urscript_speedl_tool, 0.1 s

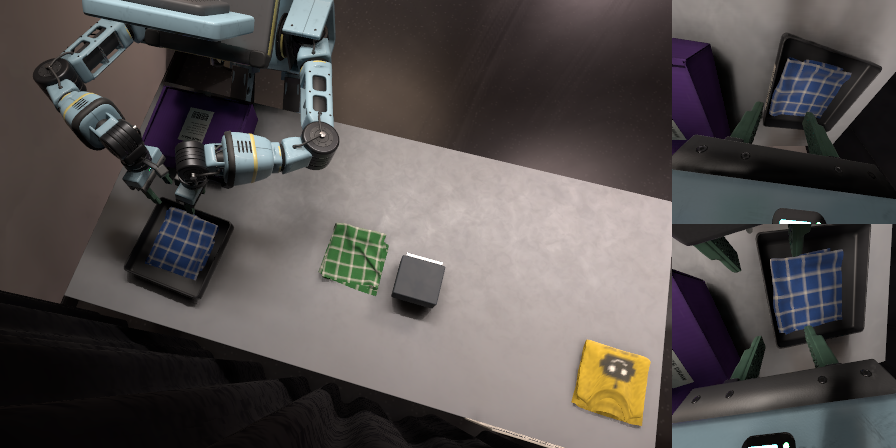R -522 1178 474, 10 97 -22, -29 -19 -94, 56. L -425 1177 443, -26 96 -10, -30 -18 -94, 56. Base. Camera 2142, -4 95 30, 100 4 0

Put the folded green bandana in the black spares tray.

speedl(in_tool([0.006, 0.008, -0.018, 0.04, 0.03, -0.02]), a=5) # right
rq_move(125) # right
speedl(in_tool([-0.005, 0.004, -0.017, 0.02, 0.02, -0.05]), a=5) # left
rq_move(124) # left
set_base([0.000, 0.000, 0.00])
